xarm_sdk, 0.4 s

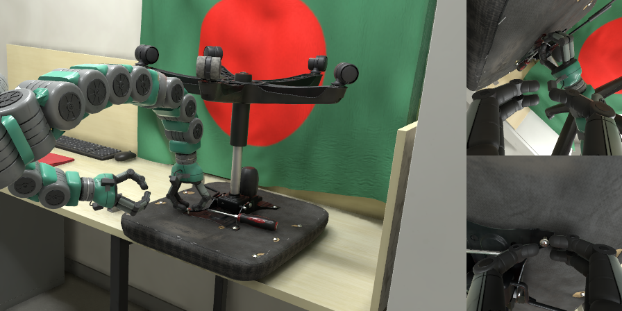R 819 -323 76, 12 -7 -99, -4 100 -7, 14, tips 0 -16 129, 12 15 131, -12 15 131. L 682 -267 157, 75 -65 -13, 57 53 63, 12, tips 0 15 129, 12 -14 130, -12 -14 130. Camera -406 -931 591, 90 36 -25, 39 -92 7
right.set_servo_cartesian([819.0, -322.8, 76.0, -175.8, 6.7, -177.5])
right.set_gripper_position(92)
right.move_thumb(0.0, -15.8, 129.2)
right.move_index(11.5, 14.8, 130.9)
right.move_middle(-11.5, 14.9, 130.7)
left.set_servo_cartesian([682.2, -266.9, 156.9, 101.4, 50.3, 57.9])
left.set_gripper_position(83)
left.move_thumb(0.0, 15.3, 129.2)
left.move_index(11.5, -14.3, 130.2)
left.move_middle(-11.5, -13.9, 130.3)

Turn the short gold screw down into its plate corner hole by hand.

right.set_servo_cartesian([815.0, -317.9, 74.7, -172.1, 0.1, -120.1])
right.set_gripper_position(93)
right.move_thumb(0.0, -15.5, 129.2)
right.move_index(11.5, 14.9, 130.8)
right.move_middle(-11.5, 14.3, 130.4)
left.set_servo_cartesian([682.2, -266.8, 156.9, 101.3, 50.4, 57.8])
left.set_gripper_position(84)
left.move_thumb(0.0, 15.4, 129.2)
left.move_index(11.5, -14.4, 130.2)
left.move_middle(-11.5, -13.9, 130.2)
